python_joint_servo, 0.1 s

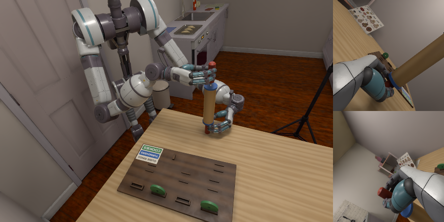R joints 39 12 -34 118 5 -47 112, 702 120 400, 40 92 -1, 92 -40 -2, 23, tips 22 36 153, 34 80 155, 10 80 154. L joints 35 19 -7 65 105 -76 -4, 701 137 69, -37 -92 -11, -93 37 0, 23, tips 21 -36 153, 29 -80 155, 5 -80 155. Torso joints 553. Base. Camera 1195 -381 773, -68 36 -64, 55 83 -11
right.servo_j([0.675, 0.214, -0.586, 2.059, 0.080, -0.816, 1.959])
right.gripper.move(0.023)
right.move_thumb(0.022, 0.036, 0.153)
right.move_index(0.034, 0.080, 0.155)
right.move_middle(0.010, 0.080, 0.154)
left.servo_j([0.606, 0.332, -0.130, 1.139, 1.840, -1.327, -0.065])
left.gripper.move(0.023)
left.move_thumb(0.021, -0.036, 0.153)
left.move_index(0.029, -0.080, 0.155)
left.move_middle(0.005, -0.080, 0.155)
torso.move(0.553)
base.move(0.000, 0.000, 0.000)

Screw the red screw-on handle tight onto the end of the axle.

right.servo_j([0.674, 0.217, -0.588, 2.059, 0.077, -0.813, 1.955])
right.gripper.move(0.008)
right.move_thumb(0.026, 0.069, 0.141)
right.move_index(0.031, 0.062, 0.149)
right.move_middle(0.008, 0.063, 0.147)
left.servo_j([0.607, 0.332, -0.131, 1.138, 1.838, -1.326, -0.064])
left.gripper.move(0.008)
left.move_thumb(0.024, -0.072, 0.139)
left.move_index(0.029, -0.055, 0.145)
left.move_middle(0.007, -0.068, 0.150)
